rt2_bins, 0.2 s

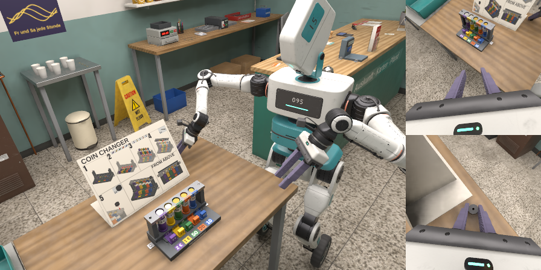R 440 -504 19, 40 -44 -80, -74 -67 0, 27. L 528 128 245, 39 -43 -82, -75 -66 -1, 45. Base. Camera 1215 419 878, -63 -57 -53, -64 76 -6

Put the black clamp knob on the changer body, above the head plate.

0 128 128 130 128 128 128 254 128 128 128 128 128 128 165 128 128 128
